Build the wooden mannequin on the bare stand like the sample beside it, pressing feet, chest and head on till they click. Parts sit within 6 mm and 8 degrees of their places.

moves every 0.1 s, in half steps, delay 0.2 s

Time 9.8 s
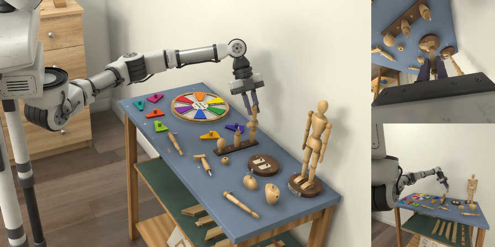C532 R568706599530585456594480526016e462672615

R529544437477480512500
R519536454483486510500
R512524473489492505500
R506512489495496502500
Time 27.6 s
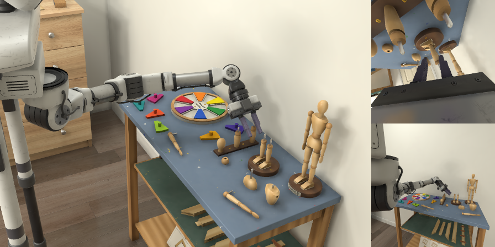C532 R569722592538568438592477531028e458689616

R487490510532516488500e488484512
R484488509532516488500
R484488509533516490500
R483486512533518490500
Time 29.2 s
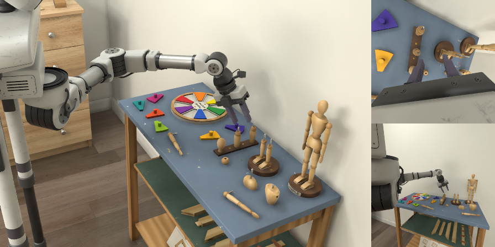C532 R558713600545589491573457447046e443671626

R492504508530522493500
R491506509530524493500
R489508509529524492500
R489510509527524492500
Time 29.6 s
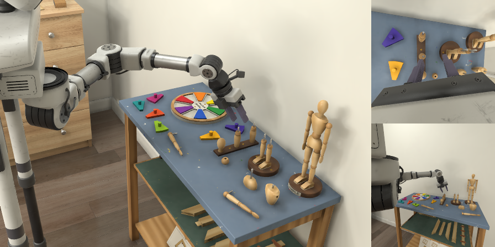C532 R556714602550586502561467428046e440669627

R491514509528524494500
R492518508528524494500
R491520509528524494500
R492520508525524493500
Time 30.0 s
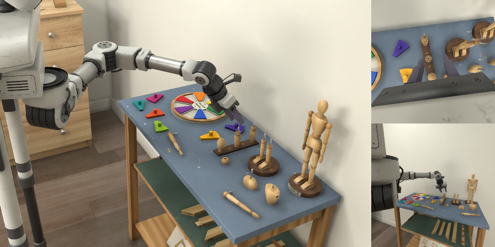C532 R554716604556582510545480413046e436667628

R494522507522522495500
R498518505516514497500
R501512502510508498500
R500506500504504498500
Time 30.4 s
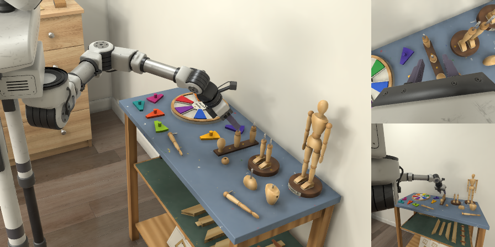C532 R552720606562577515529496404046e432668630

R498504501502502499500
R500500500500502500500
hold
hold
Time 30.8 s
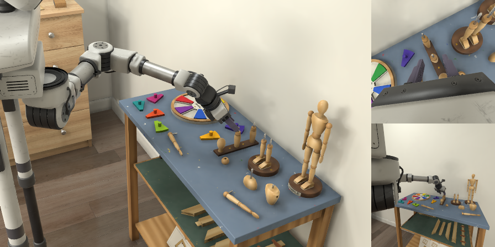C532 R552722606563576516524500403046e431669630

hold
hold
R508520503
R518542505
R522552506
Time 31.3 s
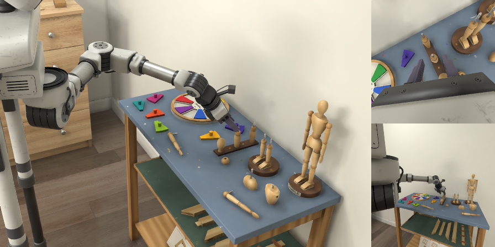C532 R552722606563576516524500403046e431669630

R520550506
R515542504
R512534503
R507518501
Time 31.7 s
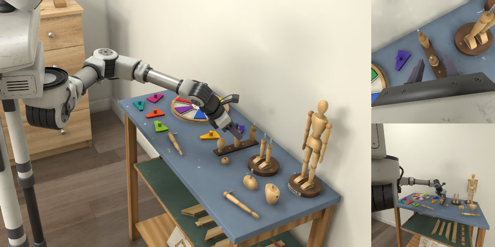C532 R556732607563576516524500403046e435674629

R503506501
hold
R500500500500500500460
R500500500500500500460
R500500500500500500460
hold
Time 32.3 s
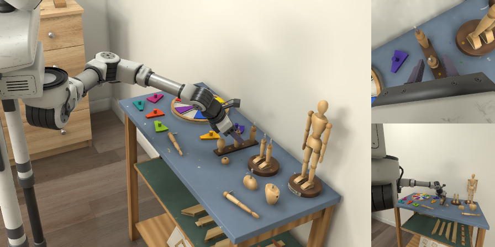C532 R558736607563576516524500403046e436677628

R500500500500500500467
hold
hold
hold
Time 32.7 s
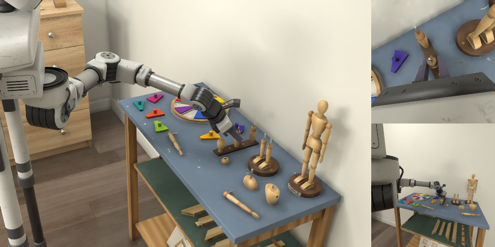C532 R558736607563576516524500403022e436677628

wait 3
R500482500
R499464498
R501456493500498500500
R503460483
R510458463500498500500
